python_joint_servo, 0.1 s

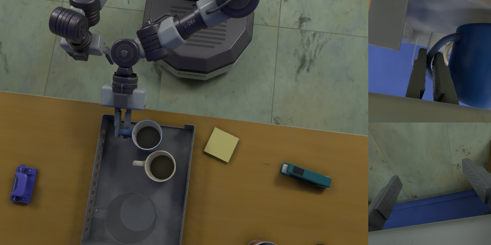R joints 10 3 12 102 3 -113 -16, 443 -304 704, 0 0 -100, 0 100 0, 104. L joints 58 -14 -98 50 13 -64 86, 697 -155 818, 91 1 -41, -1 100 0, 12. Torso joints 690. Camera 782 22 1695, -17 -2 -99, -12 99 0
right.servo_j([0.172, 0.061, 0.214, 1.786, 0.058, -1.966, -0.274])
right.gripper.move(0.104)
left.servo_j([1.017, -0.236, -1.710, 0.866, 0.230, -1.112, 1.504])
left.gripper.move(0.012)
torso.move(0.690)

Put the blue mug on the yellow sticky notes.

right.servo_j([0.170, 0.061, 0.214, 1.789, 0.058, -1.966, -0.274])
left.servo_j([1.070, -0.182, -1.644, 1.030, 0.206, -1.216, 1.452])
left.gripper.move(0.000)
